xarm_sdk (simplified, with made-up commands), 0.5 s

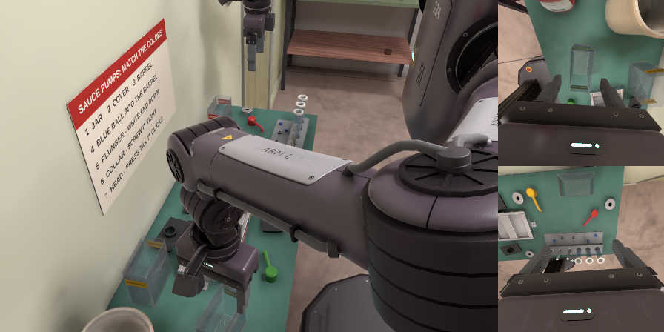R 473 -332 990, 0 0 -100, 1 -100 0, 110. L 403 317 878, 0 0 -100, 97 -25 0, 69. Base. Camera 285 657 1434, 16 -76 -63, -98 -21 0
right.set_servo_cartesian([473.4, -332.0, 990.3, -179.9, 0.1, 0.5])
right.set_gripper_position(850)
left.set_servo_cartesian([402.5, 316.6, 878.5, 179.9, 0.0, 75.6])
left.set_gripper_position(532)
base.move(0.0, 0.0, 0.0)

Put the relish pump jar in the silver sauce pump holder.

right.set_servo_cartesian([473.3, -332.3, 990.2, -179.9, 0.1, 0.5])
left.set_servo_cartesian([403.2, 319.7, 871.7, 180.0, 0.0, 75.6])
